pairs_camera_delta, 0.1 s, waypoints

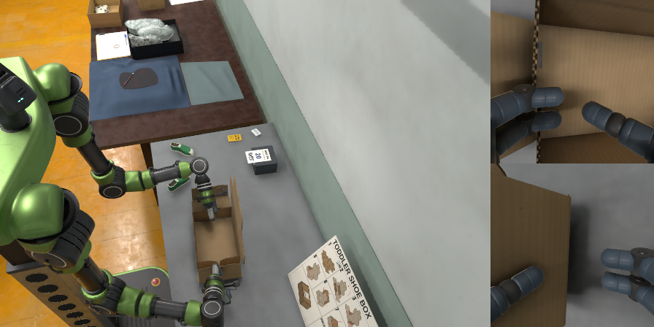R -80 442 1377, 18 16 97, 27 94 -21, 48, tips 0 -33 129, 12 32 130, -12 32 131. L -134 225 1580, 18 77 61, 13 60 -79, 16, tips 0 17 129, 12 -16 130, -12 -16 130. Base. Camera 1444, 3 -64 -77

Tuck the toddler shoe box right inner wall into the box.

R: position x=-6 y=-32 z=+32 rotation rx=+10.1 ry=-3.3 rz=-1.4 grip=+1 thumb thumb_x=+0 thumb_y=-1 thumb_z=+0 index index_x=+0 index_y=+0 index_z=+0 middle middle_x=+0 middle_y=+0 middle_z=+0 | L: position x=+1 y=+2 z=+3 rotation rx=-0.5 ry=+0.1 rz=+0.1 grip=+2 thumb thumb_x=+0 thumb_y=+0 thumb_z=+0 index index_x=+0 index_y=-2 index_z=+2 middle middle_x=+0 middle_y=-2 middle_z=+0 | base forward=+0 left=-1 turn_left=+0.0
